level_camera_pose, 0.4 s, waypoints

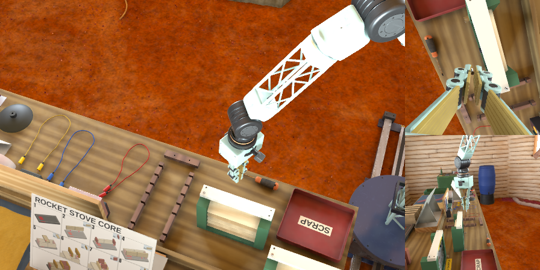R 117 1527 839, -1 100 1, -75 0 -67, 7. Base. Camera 1822, 0 84 55, 100 0 0
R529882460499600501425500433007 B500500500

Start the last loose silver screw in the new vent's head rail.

R546882441500600500477500403000
